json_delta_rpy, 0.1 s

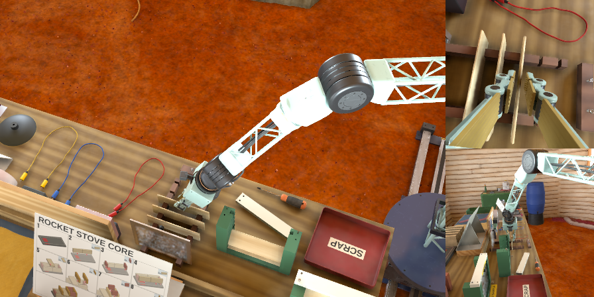R 1007 505 77, 44 -1 -90, -1 -100 0, 20. Base. Camera 539 1312 1822, 20 -51 -84, -93 -36 0

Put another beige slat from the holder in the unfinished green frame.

{"arm": {"position": {"x": 0.4, "y": 0.0, "z": -2.3}}}
